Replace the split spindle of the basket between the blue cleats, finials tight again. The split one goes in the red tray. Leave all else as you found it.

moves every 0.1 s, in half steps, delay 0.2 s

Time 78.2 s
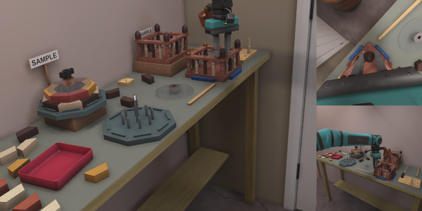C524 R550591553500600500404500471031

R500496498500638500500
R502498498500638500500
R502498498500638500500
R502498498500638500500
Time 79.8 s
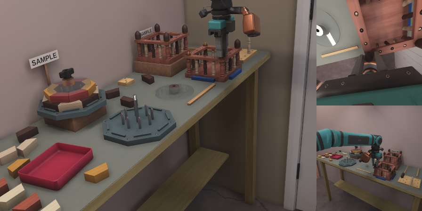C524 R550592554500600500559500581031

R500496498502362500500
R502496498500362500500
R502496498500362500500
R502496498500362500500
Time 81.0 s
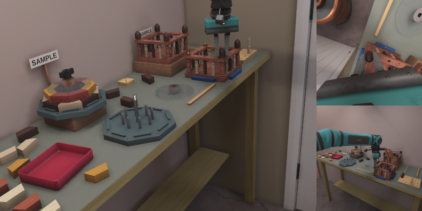C524 R550592553500600500401500488022

R502496498500362502500
R502496498500362502500
R502496498500362500500
R500496498500364500500
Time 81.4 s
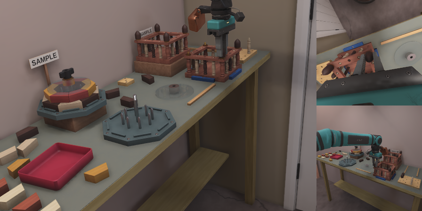C524 R550592553500600500442500418022

R500496498500362500500
R500496498500362500500
R502496498500362500500
R502496498500362500500
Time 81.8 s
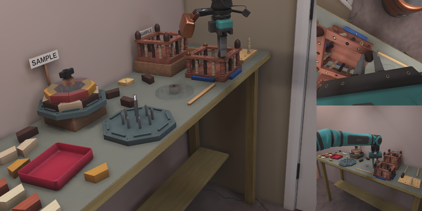C524 R550592553500600500522500402022

R502496500500362500500
R500496500500362500500
R500496500500362500500
R500496498500362500500
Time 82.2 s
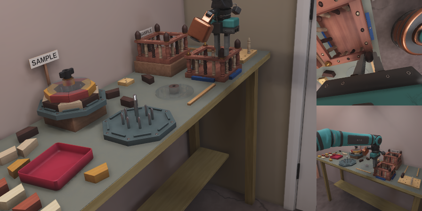C524 R550591553500600500587500451022

R502496498500370500500
R502496498500410500500
R502496498500454500500
hold
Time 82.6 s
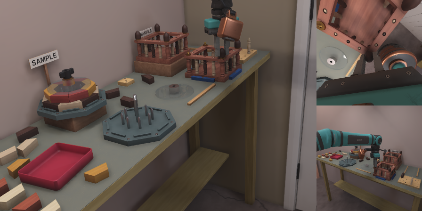C524 R550591553500600500595500531022

hold
hold
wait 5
R502496498500546500510
R502496498500592500508
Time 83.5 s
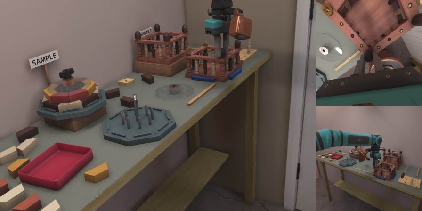C524 R550591553500600500587500550022

R502496498500628500500
R500498500500636500500
R500498500500638500500
R500498498500640500500
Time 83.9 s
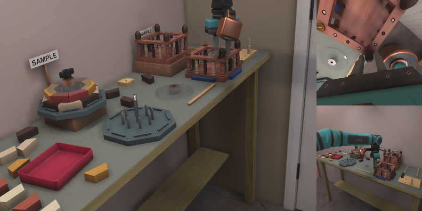C524 R550591553500600500600500509030

R502496498500638500500
R502496498500638500500
R502498498500638500500
R502498498502638500500
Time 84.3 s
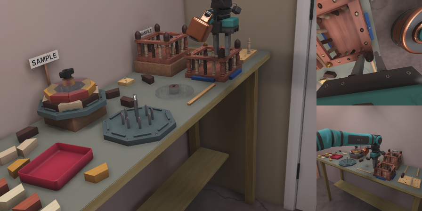C524 R550591553500600500573500432030

R502498498502638500500
R502496498502638500500
R500498498500638502500
R500498498500638502500
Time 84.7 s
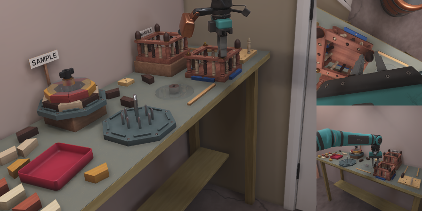C524 R550591553500600500498500400030

R500498498500638500500
R502498498500638498500
R502498500500638498500
R502498500502638500500
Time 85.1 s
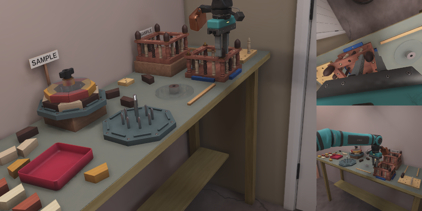C524 R550591553499600499432499427030

R500496498502636500500
R500496498500636500500
R500498498500638500500
R502500500498638500500
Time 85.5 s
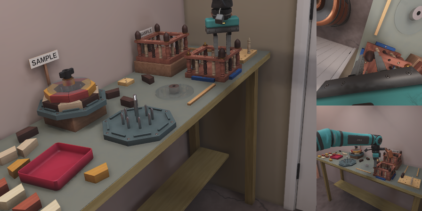C524 R550591553499600500401499512030

R502498498500638500500
R502498498498638500500
R500498498500638500500
R500498498498630500500
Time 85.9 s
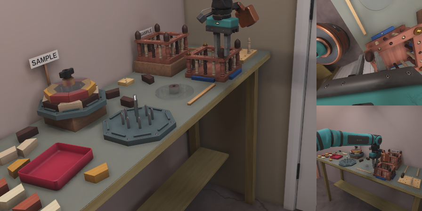C524 R550591553499600500442500582030

R500498498498590500500
R502496498498546500500
hold
hold
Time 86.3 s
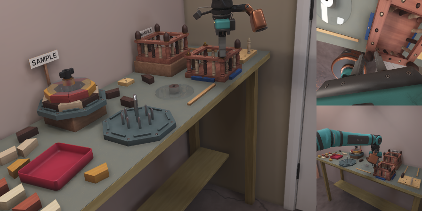C524 R550591553500600500515500599030

hold
R500498500500452500470
R500498500500406500500
R500498500502372500500
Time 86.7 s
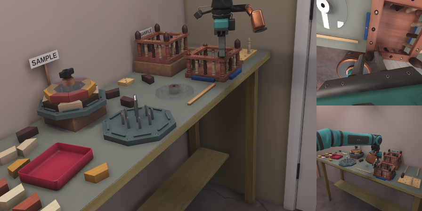C524 R550591553500600500521500598030

R500498498502364500500
R502498498502362500500
R502498498500362500500
R502498498500362500500
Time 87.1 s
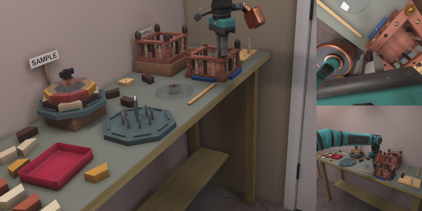C524 R550591553500600500459500591022

R502498498502362500500
R502498498502362500500
R502498498500362500500
R502498498500362500500
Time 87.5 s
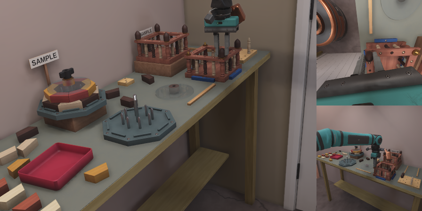C524 R550591553500600500405500530022

R502498498500362500500
R502498498500362502500
R502498498500362500500
R502498498500362500500
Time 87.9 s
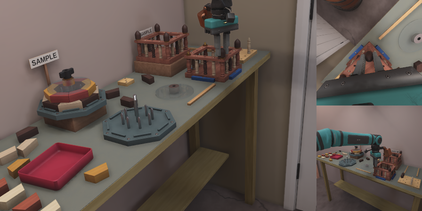C524 R550591553500600500414500449022

R502498498500362500500
R502498498500362500500
R502498498500362500500
R502498498500362500500
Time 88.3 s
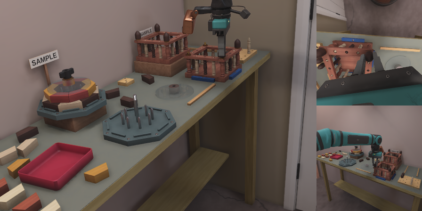C524 R550591553500600500480500402022

R502498500500362500500
R502498500500362500500
R502498500500362500500
R500498500500362500500
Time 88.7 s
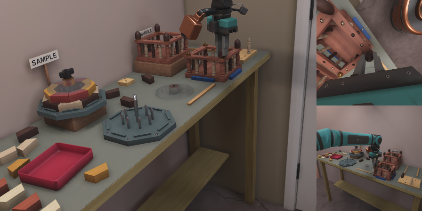C524 R550591553500600500560500420022

R500498500500362500500
R500498500500362500500
R502498500500370500500
R502498500500410500500
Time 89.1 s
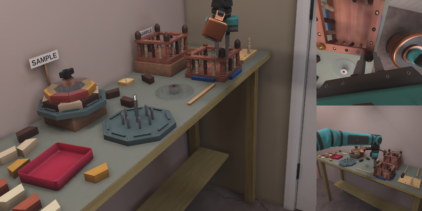C524 R550591553500600500600500491022

R502498498500454500500
hold
hold
hold
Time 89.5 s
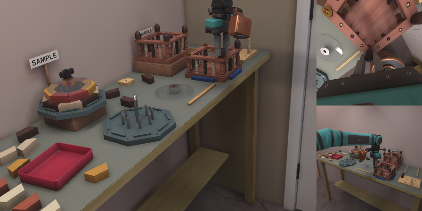C524 R550591553500600499587501549022

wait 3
R500500498
hold
hold
R500500500500546500510
R500500500500592500508
R502500498500630500500
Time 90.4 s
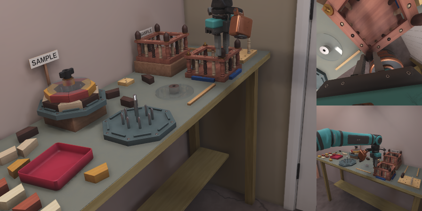C524 R550591553500600500587500549022

R502498498500638500500
R502496498500638500500
R500498498500638500500
R500498498500638500500
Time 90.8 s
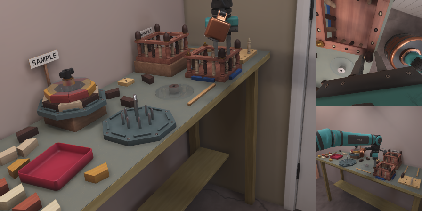C524 R550591553500600500597500477030

R502498498500638500500
R502496498502638502500
R502498498502638502500
R502496498502638500500
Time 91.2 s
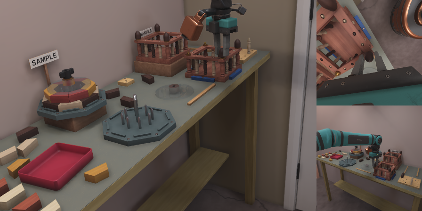C524 R550591553500600499548499413030

R502498498500638500500
R500498500500638500500
R500498498500636500500
R500498498500636500500
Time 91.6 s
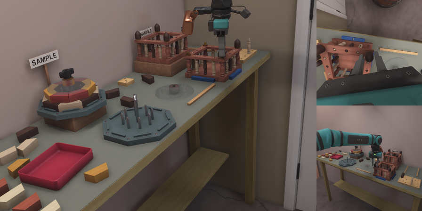C524 R550591553500600500467500406030

R502498498500638500500
R502498498502638500500
R502496498502638500500
R500496498500638500500
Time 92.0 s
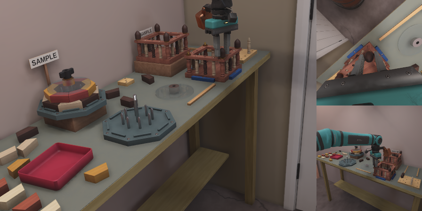C524 R550591553500600499408499461030

R500498500500638500500
R500498500498638500500
R502498498500638498500
R502498498500638500500
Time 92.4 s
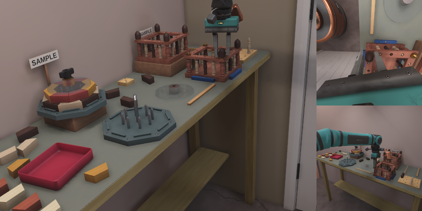C524 R550591553499600500409499542030

R502498498500638500500
R500498498498636500500
R500498498498630500500
R500498500498590500500
